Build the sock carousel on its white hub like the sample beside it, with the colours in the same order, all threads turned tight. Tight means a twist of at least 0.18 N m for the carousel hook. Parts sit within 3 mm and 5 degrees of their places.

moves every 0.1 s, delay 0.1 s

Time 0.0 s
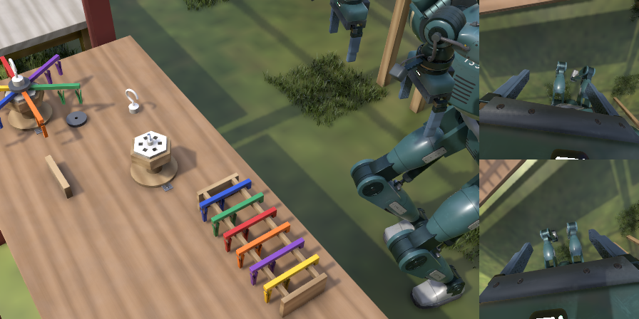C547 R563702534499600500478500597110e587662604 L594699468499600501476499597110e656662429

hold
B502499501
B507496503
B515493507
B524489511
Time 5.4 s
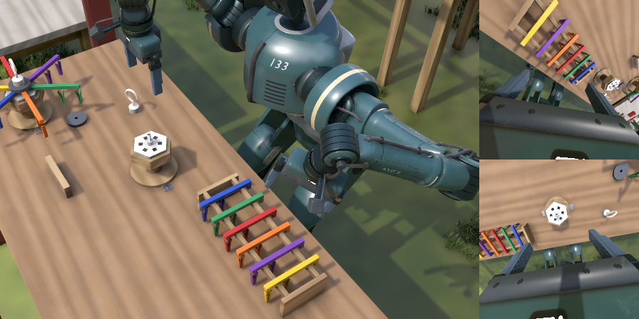C547 R447702501500600499444500583110e444662575 L528722430474593525412466535110e608703430

L481521520506507501500e479533484
Re500497500 L478518523504508500500e473527484
L476514526502509500500e470521484
L476511528500511500500e466514485
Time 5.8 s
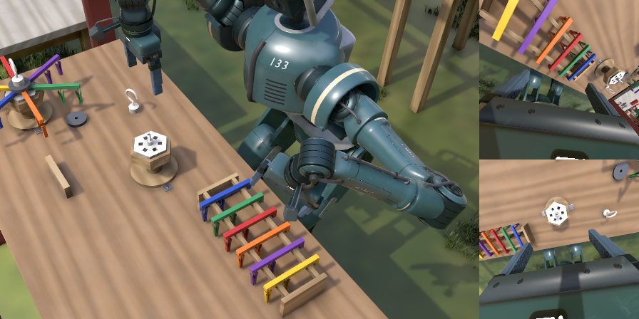C547 R447702501500600499444500583110e444661575 L520731438476591534417463541110e600717424

L477509529499512499500e463509486
L479506529497512498500e462504487
L482505528495511498500e463498490
L484504527493511498500e464492492
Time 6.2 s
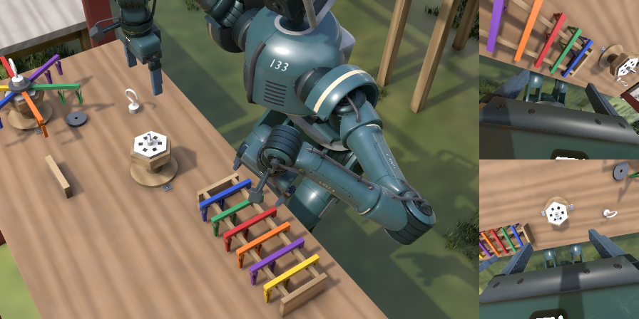C547 R447702501500600499444500583110e444662575 L510734451484593534425466556110e584722418

L487504525492510497500e465488494
L490503523491510497500e467488495
L492503520491509498500e470486497
L493503517491508498500e474483500
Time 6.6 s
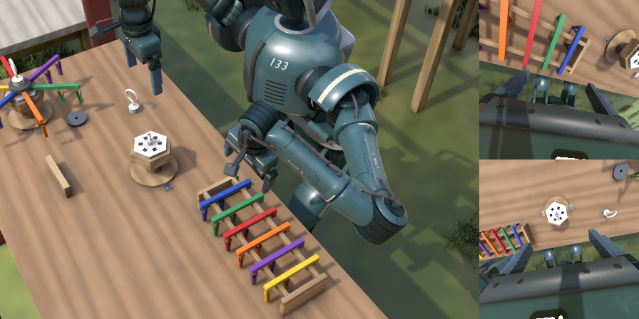C547 R447702501500600499444500583110e444661575 L505736462493597524433477571110e569717415

L495502514491507498500e477481501
L497502511491506498500e479484502
L498502509491505498500e482484502
L498502507492504498500e484484503
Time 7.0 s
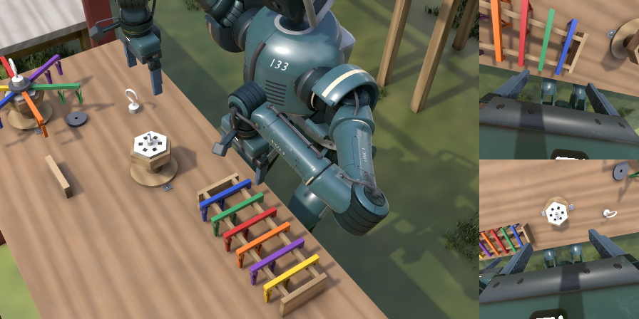C547 R447702501500600499444500583110e444662575 L503737467498599511440490579110e559710415

L499501505494503499500e489487503
L500501504495502499500e492491502
L500501502496502500500e494494502
L499500501
